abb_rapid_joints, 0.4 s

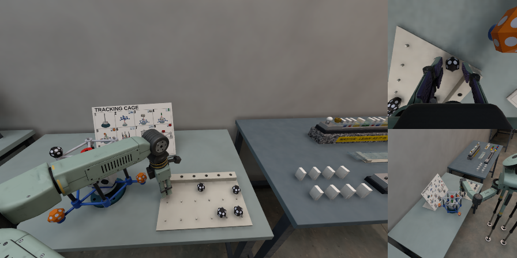R joints -63 103 91 123 79 83 14, 629 10 42, 0 0 -100, 95 30 0, 43. Torso joints 619. Base. Camera 242 -22 580, 81 -21 -55, -25 -97 0
MoveAbsJ [-63.4,102.7,90.7,122.9,79.5,82.7,13.9], vmax, fine, tool0;
g_MoveTo 43.2;
Set_torso [619.2];
Set_base [0.0,0.0,0.0];

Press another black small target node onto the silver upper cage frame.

MoveAbsJ [-63.2,101.9,92.2,123.1,81.1,81.8,13.6], vmax, fine, tool0;
